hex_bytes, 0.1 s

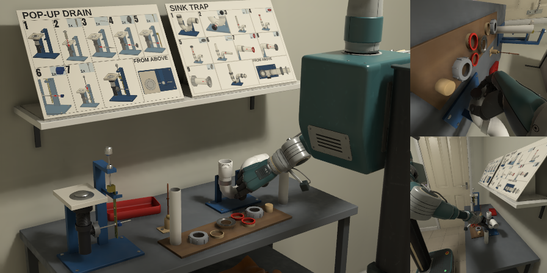R 130 702 1715, -35 67 66, -80 15 -58, 24, tips 16 22 125, 15 80 126, 7 43 74, -10 40 66, -21 39 59. Base. Camera 757, 0 29 96, 100 0 0

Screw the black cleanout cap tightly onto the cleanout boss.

7D27F97CB800800800CC68008008008047E47FE8008008008008008008008008007FE8027FD
